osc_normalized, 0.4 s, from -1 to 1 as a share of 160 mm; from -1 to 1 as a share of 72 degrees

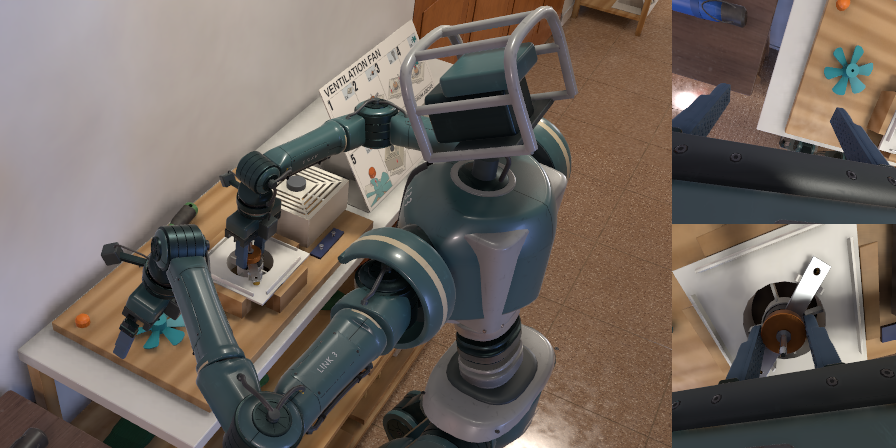R 437 75 90, 10 -2 -99, 1 -100 2, 43. L 367 417 218, 37 6 -93, 19 -98 1, 110. Base. Camera -382 1054 1220, 42 -65 -63, -81 -58 6

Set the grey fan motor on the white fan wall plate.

[0.000, 0.000, -0.006, 0.000, 0.000, 0.000, -0.10, 0.000, 0.000, 0.000, 0.000, 0.000, 0.000, -1.00, 0.000, 0.000, 0.000]
